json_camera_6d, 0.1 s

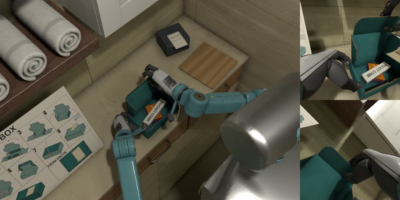R -4 -80 1183, -49 -12 86, -50 -78 -39, 17, tips 15 34 124, 22 66 126, 4 66 126. L -59 90 1226, 47 3 88, 73 54 -41, 70, tips 18 -4 124, 24 -89 125, 4 -90 125. Base. Camera 2010, -4 -53 -84
{"right": {"position": [-0.004, -0.080, 1.183], "rotation": [-0.719, 0.618, -0.319, -0.496, -0.777, -0.388], "gripper": 0.017, "thumb": [0.015, 0.034, 0.124], "index": [0.022, 0.066, 0.126], "middle": [0.004, 0.066, 0.126]}, "left": {"position": [-0.059, 0.090, 1.226], "rotation": [0.488, -0.841, -0.234, 0.735, 0.541, -0.410], "gripper": 0.070, "thumb": [0.018, -0.004, 0.124], "index": [0.024, -0.089, 0.125], "middle": [0.004, -0.090, 0.125]}, "base": [0.000, 0.000, 0.000]}

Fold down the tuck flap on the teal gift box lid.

{"right": {"position": [-0.005, -0.083, 1.179], "rotation": [-0.709, 0.631, -0.315, -0.561, -0.775, -0.290], "gripper": 0.023, "thumb": [0.015, 0.028, 0.124], "index": [0.021, 0.066, 0.126], "middle": [0.004, 0.067, 0.126]}, "left": {"position": [-0.057, 0.099, 1.237], "rotation": [0.486, -0.848, -0.211, 0.734, 0.527, -0.428], "gripper": 0.070, "thumb": [0.015, -0.005, 0.124], "index": [0.021, -0.090, 0.125], "middle": [0.004, -0.090, 0.125]}, "base": [0.000, 0.000, 0.000]}
